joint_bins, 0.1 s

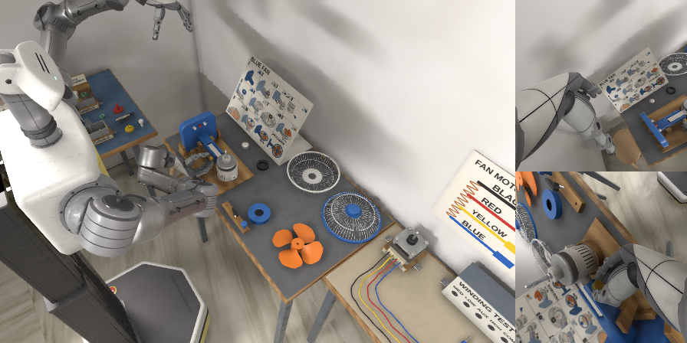R joints 52 -11 -104 76 6 -107 -83, 503 171 873, 100 2 -1, 0 -42 -91, 19, tips 15 31 135, 25 66 135, 7 67 135, -11 64 131. L joints 45 87 -8 130 84 -93 53, 529 385 1314, 0 0 -100, -100 0 0, 104, tips 9 10 133, 25 -112 135, 7 -113 135, -11 -113 131. Torso joints 813. Base. Camera 122 -718 1959, 36 52 -77, 83 -56 1

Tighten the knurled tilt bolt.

123 139 134 142 113 146 151 1 129 131 127 128 126 128 128 127 128 128 128 128 129 128 128 128 128 128 128 255 128 128 128 128 128 128 128 128 128 128 128 128 128 128 128 128
